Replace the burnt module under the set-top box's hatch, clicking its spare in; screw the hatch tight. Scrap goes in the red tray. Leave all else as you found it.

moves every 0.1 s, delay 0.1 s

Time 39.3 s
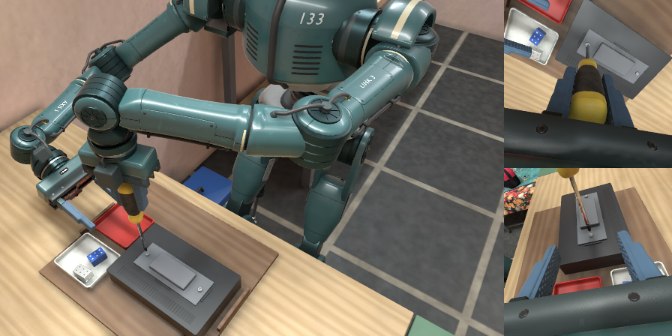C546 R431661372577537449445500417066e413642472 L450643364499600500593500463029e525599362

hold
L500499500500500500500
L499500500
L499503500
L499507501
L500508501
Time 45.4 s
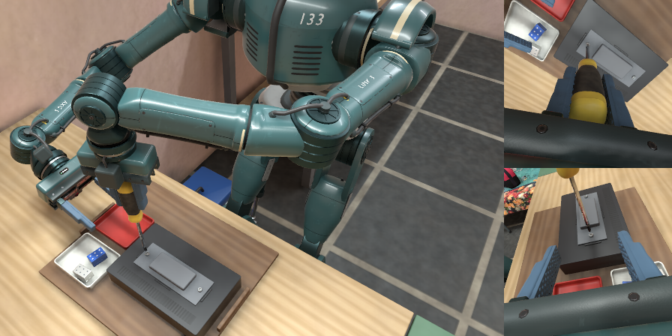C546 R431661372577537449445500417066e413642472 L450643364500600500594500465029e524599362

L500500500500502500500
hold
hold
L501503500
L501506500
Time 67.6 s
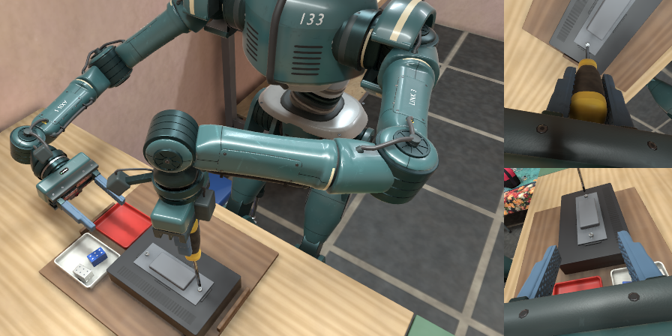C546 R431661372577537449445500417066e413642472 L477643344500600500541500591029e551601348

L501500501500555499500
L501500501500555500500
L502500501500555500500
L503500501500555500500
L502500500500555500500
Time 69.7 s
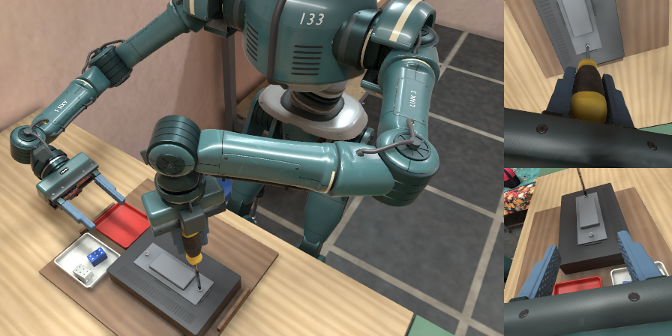C546 R431661372577537449445500417066e413642472 L477646345500600499579500561029e551603348

L500501499501445500500
L500502499500445500500
L500502499500445500500
L500502498501445500500
L501502498501445500500
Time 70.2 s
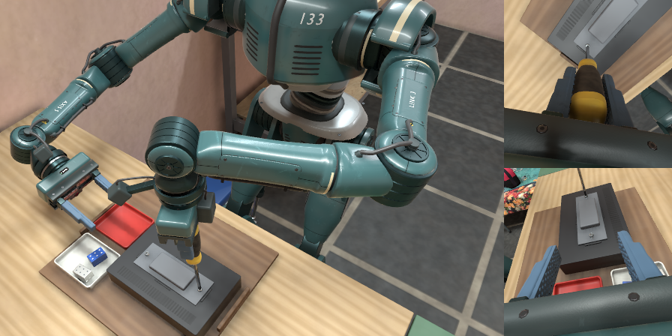C546 R431661372577537449445500417066e413642472 L477646344500600499491501600029e551603348

L501502498501445500500
L502502499501445500500
L502502499501445500500
L502502499501445500500
L502502500501445500500
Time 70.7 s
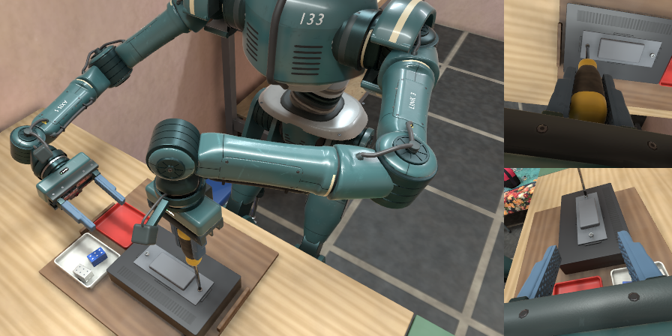C546 R431661372577537449445500417066e413642472 L477646343500600499411500546029e551604348

L502502500501445500500
L502502500501445500500
L502502501501445500500
L502502501501445500500
L502502501501445501500
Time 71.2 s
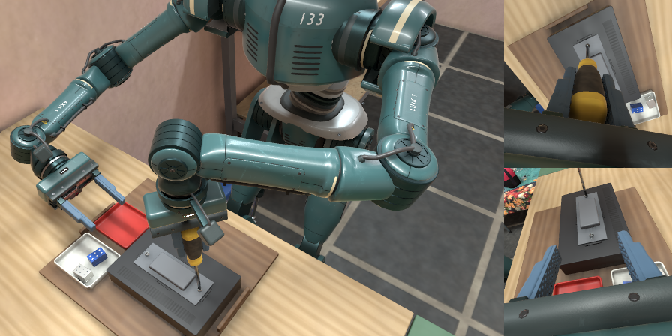C546 R431661372577537449445500417066e413642472 L478646343500600499413500450029e552605348

L501502502501445501500
L501501502501449500500
L500499501501468500500
L500497501501487500500
L500493501
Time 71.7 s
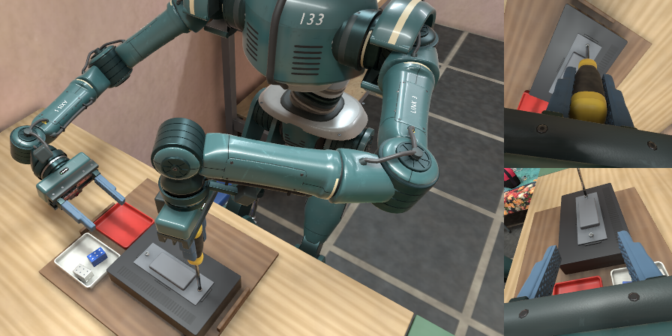C546 R431661372577537449445500417066e413642472 L479646343500600500474500404029e552606348

L500489501500504500500
L499492499500523500500
L499497498500542500500
L499500498500553500500
L499500498499555500500
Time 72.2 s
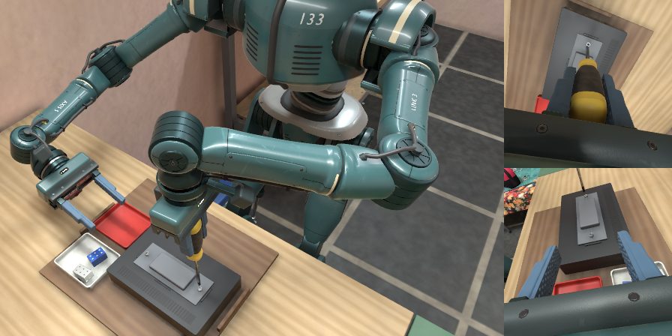C546 R431661372577537449445500417066e413642472 L479643343500600501438500422029e552604348

L498500499499555500500
L498500500499555500500
L498500500500555500500
L498499500500555500500
L498499500500555500500
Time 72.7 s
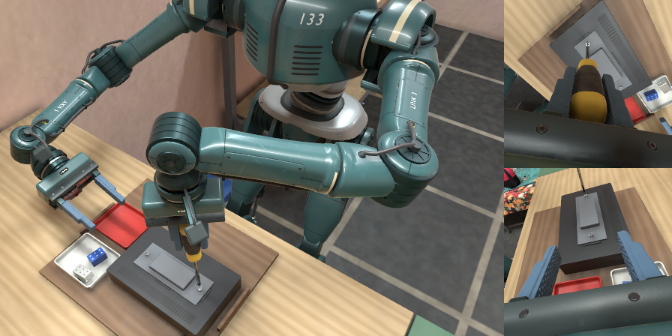C546 R431661372577537449445500417066e413642472 L478643343500600500401500510029e551603348

L499500501499554500500
L499500501499554500500
L499500501500555500500
L499500502500555499500
L499500502500555500500
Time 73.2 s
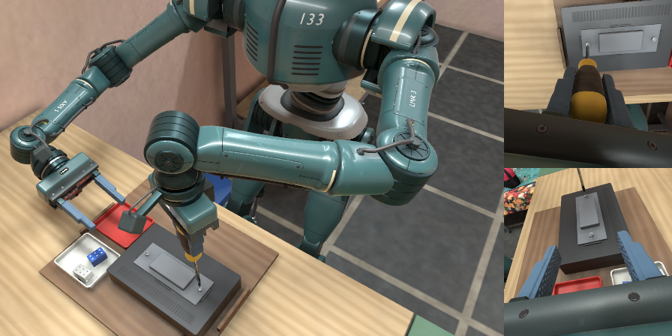C546 R431661372577537449445500417066e413642472 L477643343500600500454500589029e551602348

L499499502500555500500
L500499502500555500500
L501500502499555500500
L501500502499555500500
L502500501500555500500
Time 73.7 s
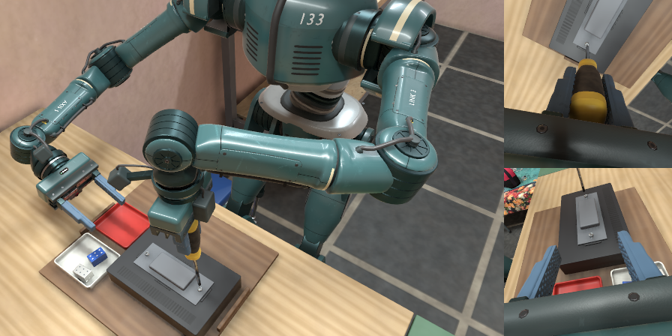C546 R431661372577537449445500417066e413642472 L477643344500600500550500587029e551601348

L502499501500555499500
L502500501500555499500
L502500501500555500500
L502500500500555500500
L502500499500551500500
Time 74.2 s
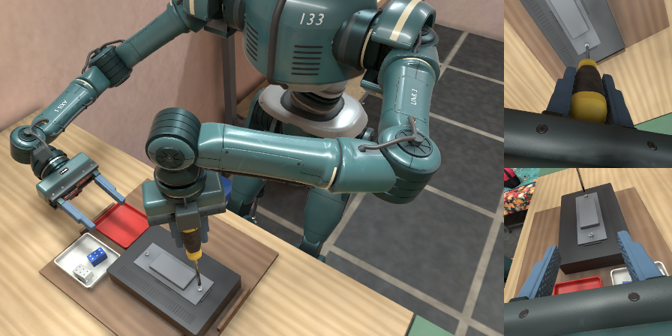C546 R431661372577537449445500417066e413642472 L478643345500600500600500505029e552601348

L501500500499533500500
L500500500500513500500
hold
hold
L500503501
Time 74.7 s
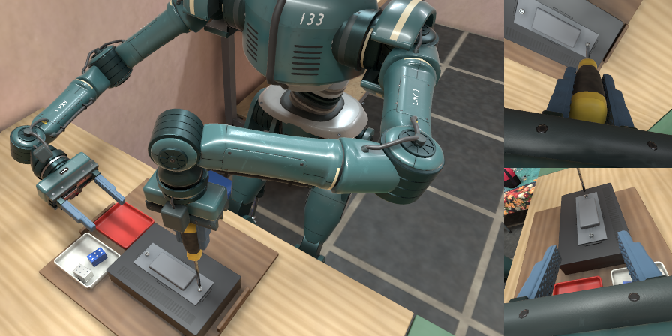C546 R431661372577537449445500417066e413642472 L478643345500600501594500466029e552601347

L500507501
L500508500
L500507499499496500500
L499504500499478500500
L499502500500458500500
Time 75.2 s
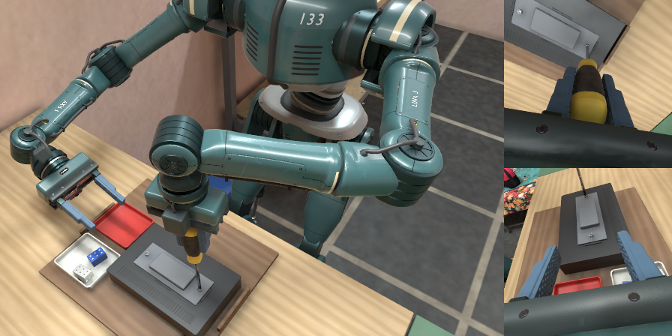C546 R431661372577537449445500417066e413642472 L478646345500600500596500471029e552602347

L498501500501447500500
L498501499501444500500
L499502500500445500500
L499502499500445500500
L499502499501445500500
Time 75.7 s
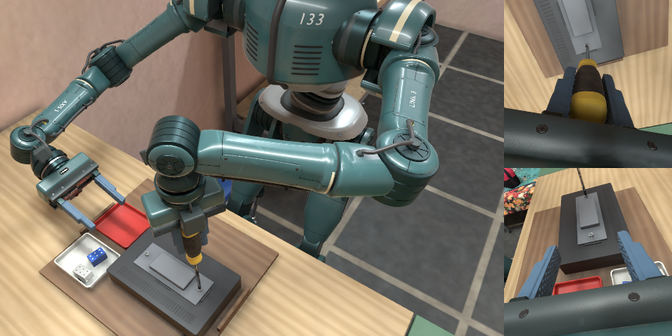C546 R431661372577537449445500417066e413642472 L477646345500600499579500561029e551603348

L499502498501445500500
L500502499501445500500
L500502499501445500500
L501502499501445500500
L501502499501445500500
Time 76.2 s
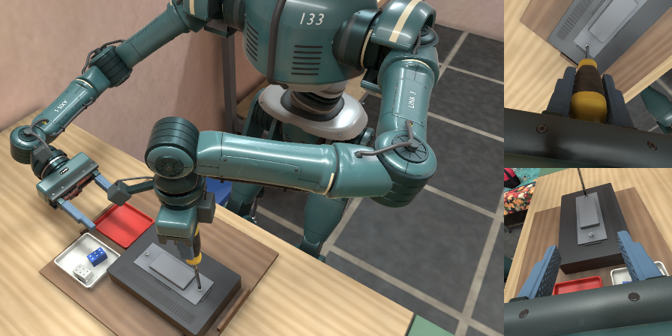C546 R431661372577537449445500417066e413642472 L477646344500600500491500600029e551603348

L501502499501445500500
L501502499501445500500
L502502499501445500500
L502502499501445500500
L502502500501445500500
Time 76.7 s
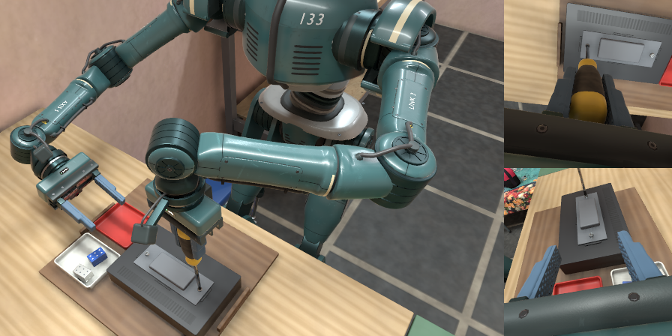C546 R431661372577537449445500417066e413642472 L477646343500600499411500546029e551604348

L502502500501445500500
L502502501501445500500
L502502501501445501500
L502502501501445501500
L502502501501445501500
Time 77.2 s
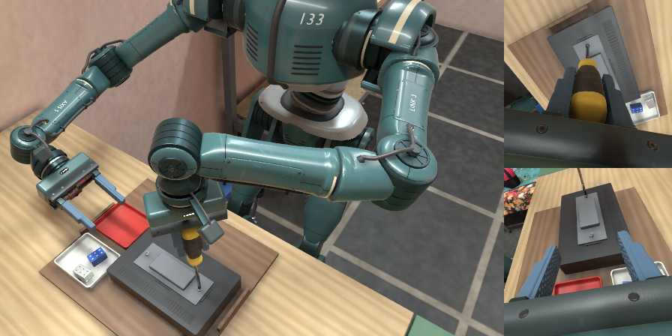C546 R431661372577537449445500417066e413642472 L478646343500600499413499450029e552605348

L501502502501446500500
L501501502501449500500e498508501
L500499501501467500500
L500497500
L500493500501498500500
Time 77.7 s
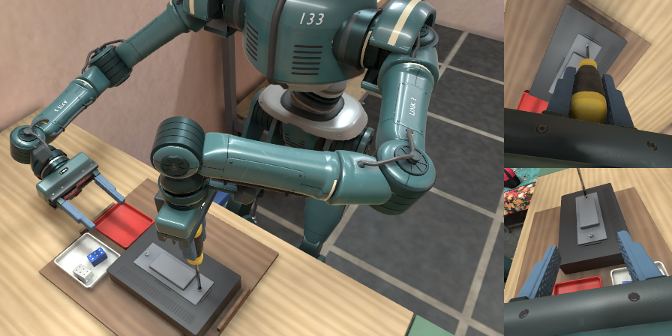C546 R431661372577537449445500417066e413642472 L479646344500600500474500404029e552608348

L500490501500503500500e502487499
L500493500500522500500e503483498
L500497498500543500500e502490500
L499499498500553500500
L498499499500555500500
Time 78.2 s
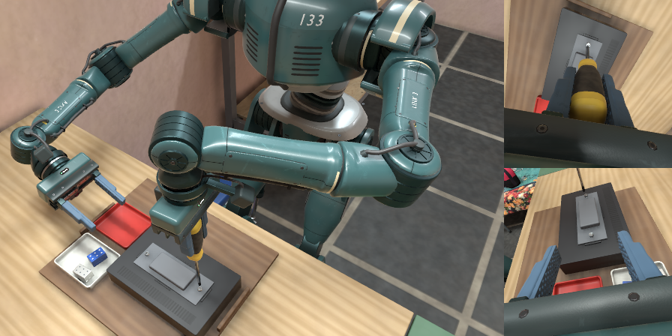C546 R431661372577537449445500417066e413642472 L479643343500600500438500422029e552603348

L498500499499555500500
L498500499499555500500
L498500500500555500500
L498500501500555500500
L498499501500555500500
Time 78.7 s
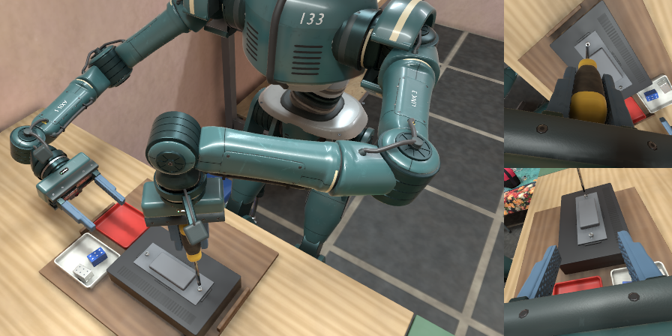C546 R431661372577537449445500417066e413642472 L478643343500600500400500510029e551602348

L499499501500555500500
L499500501500555500500
L499500501499555500500
L499500501499555500500
L499499502500555500500
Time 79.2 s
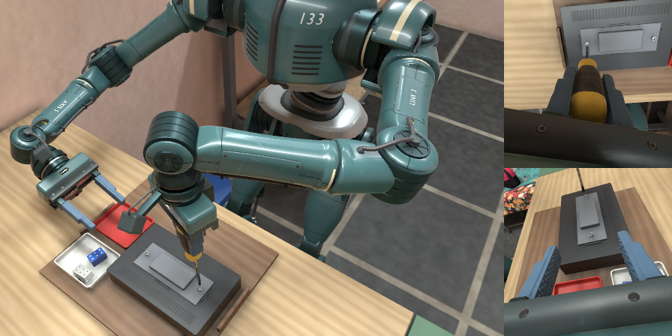C546 R431661372577537449445500417066e413642472 L477643344500600500454500589029e551601348

L500500502500555500500
L500500502500555500500
L501500501499555500500
L501499502499555499500
L501500501500555499500
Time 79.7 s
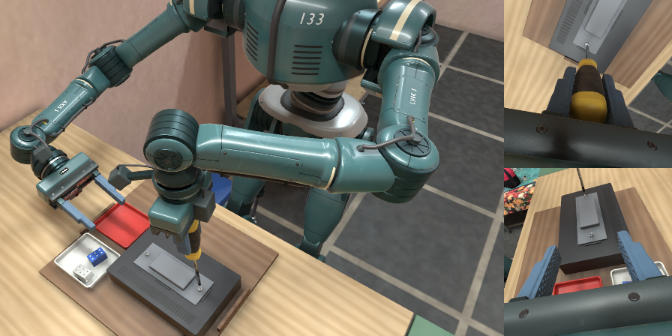C546 R431661372577537449445500417066e413642472 L477643344500600500550500586029e551601348

L501500501500555499500
L502500501500555500500
L502499501500555500500
L502500500500555500500
L502500500500551500500
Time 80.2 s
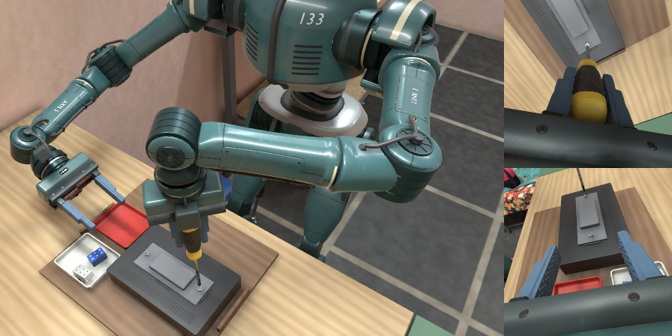C546 R431661372577537449445500417066e413642472 L478643345500600500600500505029e552600348

L501500500500533500500
hold
L500500500500502500500
hold
hold
L500503500
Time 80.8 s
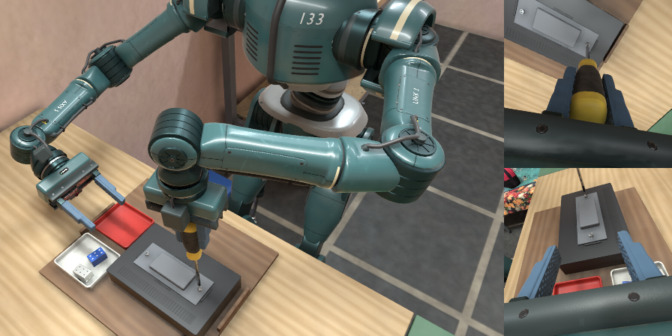C546 R431661372577537449445500417066e413642472 L478643345500600500594500466029e553600347

L500507500
L500508500
L500507500500497500500
L499504500500478500500
L498501500500458500500
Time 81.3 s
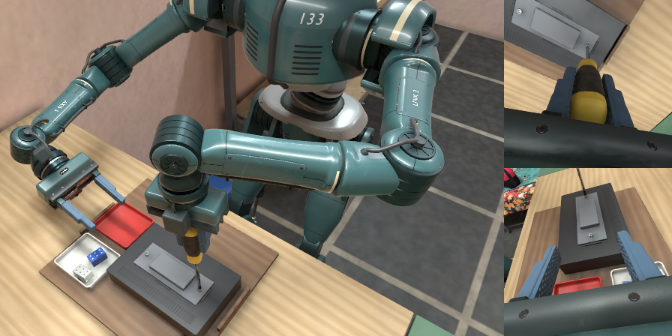C546 R431661372577537449445500417066e413642472 L478646345500600500596500470029e553602347

L498501500500448500500
L499501500500446500500
L499501499500446500500
L499502499501446500500
L499501499501446500500
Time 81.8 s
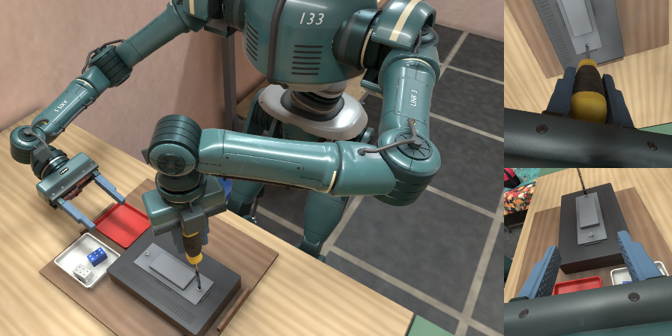C546 R431661372577537449445500417066e413642472 L477646345500600500580500560029e552602348

L499501499501446500500
L500502499501447500500
L500502499501446500500
L500502498501447500500
L501502498501446500500
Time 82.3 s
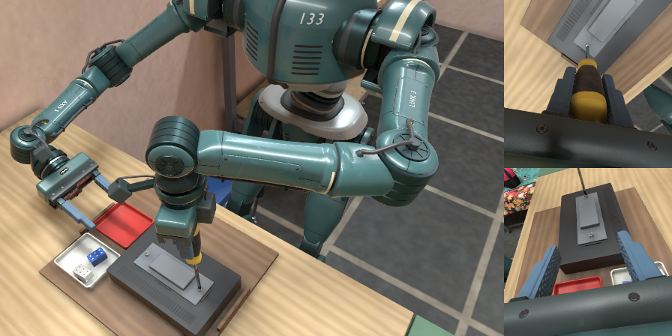C546 R431661372577537449445500417066e413642472 L477646344499600500495500600029e551603348

L501502499501446500500
L501502499501446500500
L501502499501446500500
L502502500501446500500
L502502500501446500500
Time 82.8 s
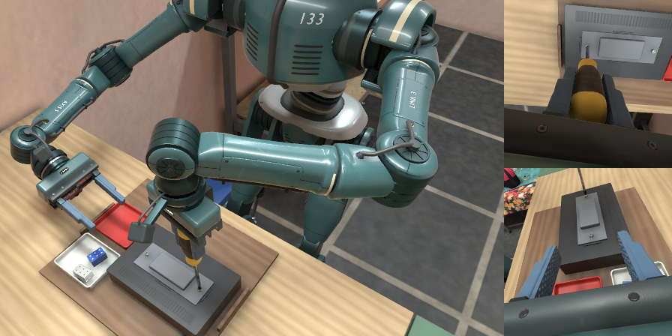C546 R431661372577537449445500417066e413642472 L477646343500600499414500552029e551603348

L502502500501447500500
L502502500501446500500
L502502501501446500500
L502502501501446500500
L502502501501447500500
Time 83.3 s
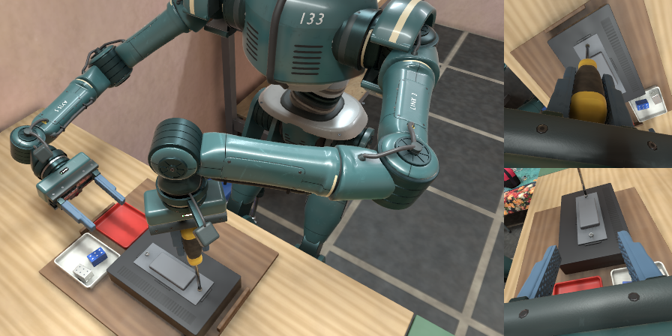C546 R431661372577537449445500417066e413642472 L478646343500600499409500458029e552604348

L501502501501447501500
L501501501501450501500
L501499501501468500500
L500496501501487500500
L500493501
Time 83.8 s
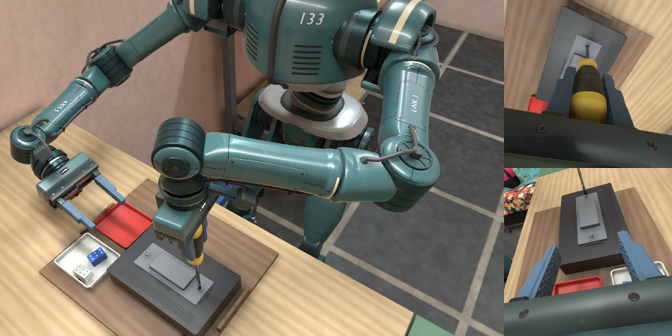C546 R431661372577537449445500417066e413642472 L479645343500600500464500407029e552605348

L500490501500500500500
L500493500
hold
hold
hold
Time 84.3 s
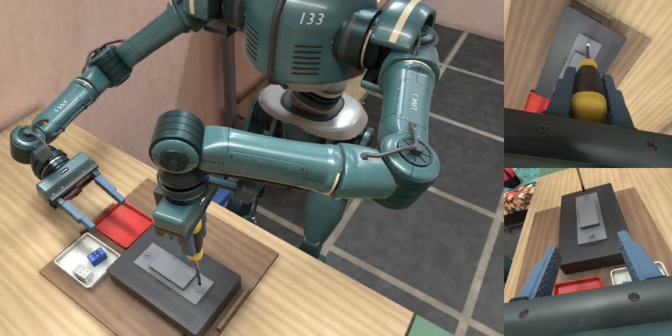C546 R431661372577537449445500417066e413642472 L479643344500600500465500406029e552604348

L503491497499501501500
R501500499500500501490e500500499 L507483493498501503500e512485497
R506500496502500503500e499498498 L517483484497502506500e528486493
R512501492504500506500 L527488475495503509500
R519502488507500510500 L534492469494504510500
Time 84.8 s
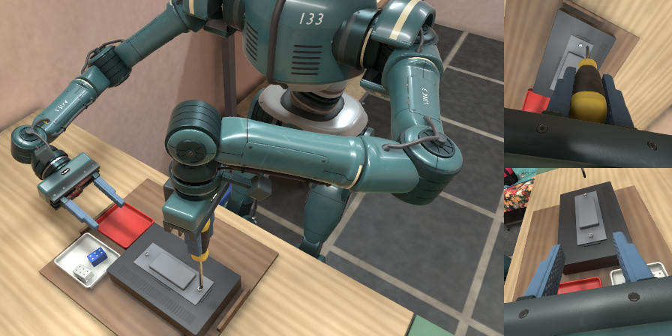C546 R434661370576542450445500417056e413641471 L485637337492600495462493408029e563600345

R524501484508500513500 L535492467494505511500
R526501483509500514500 L535492467494505511500
R526502482510500514500 L535492467494504511500
R527502482510500515500 L533492469494504510500
R527501482510499515500 L530493473494504509500
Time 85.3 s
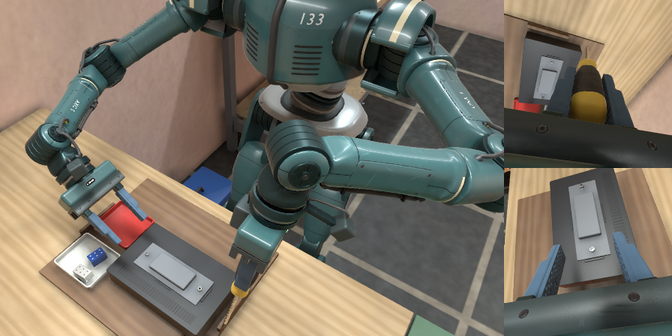C546 R447662362562567459445500417056e413635459 L504633320472595486458475413029e589603346

R526501483510499515500 L522495480495503507500
R525501483510500515500 L515497486497502505500
R524501483509500514500 L507498493499501503500
R523500485508500513500
R518500489507500510500
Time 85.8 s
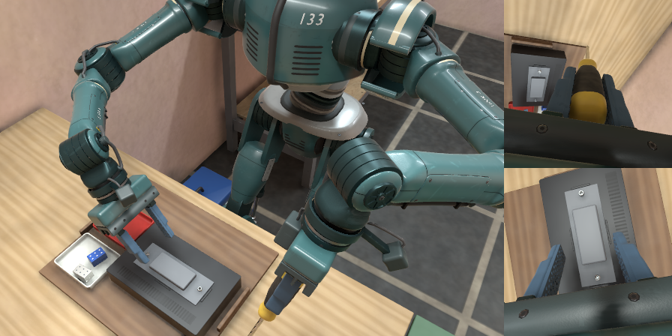C546 R460663353542587472445500417056e420626441 L511631314463591483458467416029e598604349

R512500493505500507500 L500500500
R505500496
hold
hold
hold
R500512501500500500497
